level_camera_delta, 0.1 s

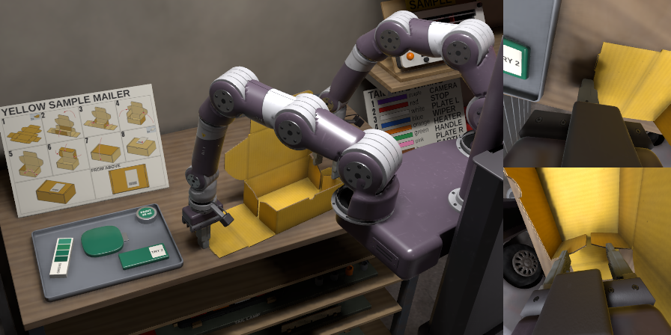R 246 1109 1499, 1 100 -1, -58 1 81, 69. L -90 1188 1266, 0 100 0, 82 0 57, 0. Base. Camera 2050, 2 60 80, 100 -3 0

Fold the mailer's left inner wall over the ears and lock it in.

R501509500500500500501 L503492503500500499500 B500500500
